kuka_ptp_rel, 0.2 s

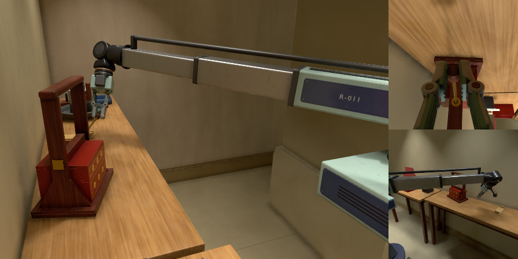R joints -39 94 269 269 28 -106 -120, 723 677 142, -45 22 -86, -30 -95 -9, 15. Torso joints 579. Camera -361 736 440, 88 -34 -32, -36 -93 1

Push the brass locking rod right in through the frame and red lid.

PTP_REL {A1 -1.06, A2 -0.06, A3 -6.3, A4 -6.4, A5 0.58, A6 0.62, A7 0.89}
GRIP(0.0)
